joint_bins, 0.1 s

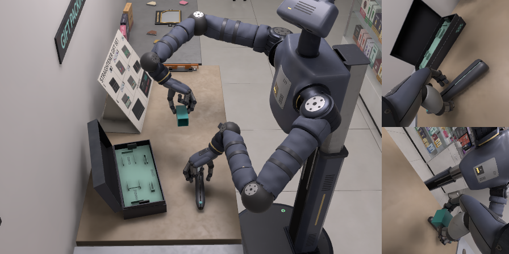R joints 97 29 -98 81 -43 96 45, 470 -81 1078, 0 35 -94, -100 0 0, 35, tips 15 22 124, 24 72 126, 6 72 125, -10 43 56, -22 41 51. L joints 59 38 -90 128 21 -98 76, 428 122 913, 2 25 -97, -99 12 1, 47, tips 15 -16 124, 24 -78 125, 6 -78 125, -10 -40 66, -21 -40 60. Torso joints 755. Base. Camera 624 1247 2112, -11 -76 -64, -99 14 1

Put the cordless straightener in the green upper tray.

128 128 128 128 128 128 128 55 128 128 128 128 128 128 128 128 128 128 128 128 128 128 128 127 128 127 126 126 129 128 125 128 128 128 128 128 128 128 128 128 128 128 128 128 128 128 128 128 128 128
